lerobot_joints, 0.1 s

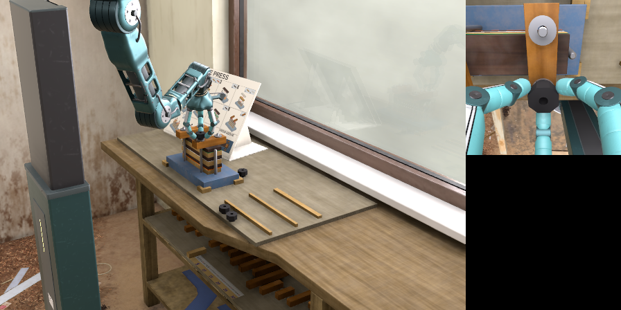R joints -31 19 92 19 -75 152, 458 269 199, 0 0 -100, -49 -87 0, 34, tips 0 -25 153, 22 13 153, -22 13 153. Torso joints 828. Base. Camera -486 -1534 926, 48 80 -37, 86 -51 0
{"j1.pos": -31.1, "j2.pos": 18.8, "j3.pos": 91.6, "j4.pos": 19.1, "j5.pos": -75.1, "j6.pos": 151.6, "grip.pos": 23, "thumb_x.pos": 0.0, "thumb_y.pos": -25.5, "thumb_z.pos": 152.6, "index_x.pos": 22.1, "index_y.pos": 12.7, "index_z.pos": 152.8, "middle_x.pos": -22.1, "middle_y.pos": 12.8, "middle_z.pos": 153.2, "t1.pos": 828.5, "forward.pos": 0.0, "left.pos": 0.0, "turn_left.pos": 0.0}

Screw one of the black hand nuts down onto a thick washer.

{"j1.pos": -28.2, "j2.pos": 22.0, "j3.pos": 86.7, "j4.pos": 32.2, "j5.pos": -84.1, "j6.pos": 128.5, "grip.pos": 26, "thumb_x.pos": 0.0, "thumb_y.pos": -28.5, "thumb_z.pos": 152.6, "index_x.pos": 24.0, "index_y.pos": 13.7, "index_z.pos": 152.8, "middle_x.pos": -25.1, "middle_y.pos": 14.8, "middle_z.pos": 153.2, "t1.pos": 828.4, "forward.pos": 0.0, "left.pos": 0.0, "turn_left.pos": 0.0}
